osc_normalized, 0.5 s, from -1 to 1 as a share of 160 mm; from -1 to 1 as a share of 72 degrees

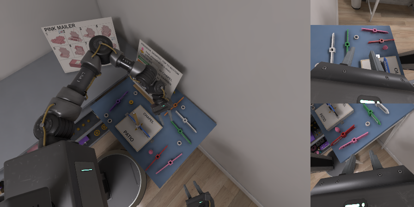R 498 -155 138, 5 66 -75, 100 -7 0, 41. L 521 187 156, 6 -70 -71, -100 -8 0, 44. Base. Camera 362 4 961, 16 35 -92, 93 -38 2

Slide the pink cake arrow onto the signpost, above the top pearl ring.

[-0.126, 0.208, -0.130, -0.056, 0.015, -0.272, 0.30, 0.000, 0.000, 0.000, 0.000, 0.000, 0.000, 0.21, 0.000, 0.000, 0.000]
